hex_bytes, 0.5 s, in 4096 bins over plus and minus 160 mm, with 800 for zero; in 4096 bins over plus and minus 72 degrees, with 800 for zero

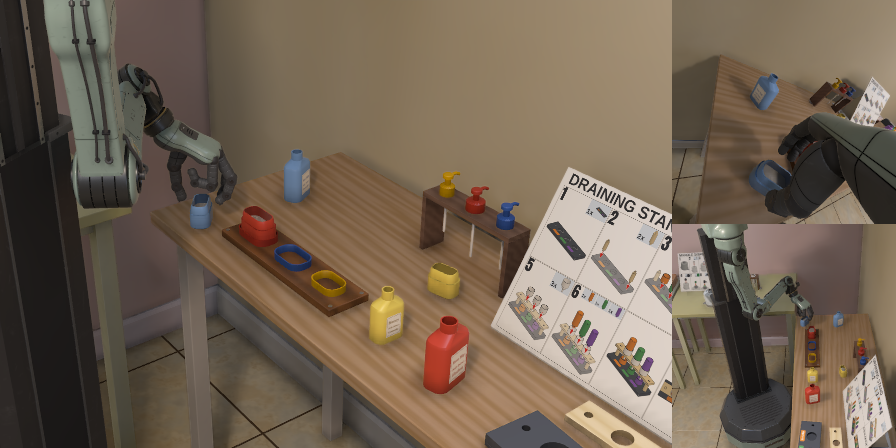R -254 918 1756, 0 100 0, 100 0 -2, 58, tips 19 17 149, 30 95 150, 8 94 150, -13 48 79. Base. Camera 983, 1 49 87, 100 -2 0

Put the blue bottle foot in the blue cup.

80780395B8008008007F3800800800800800800800800800800800800800800800
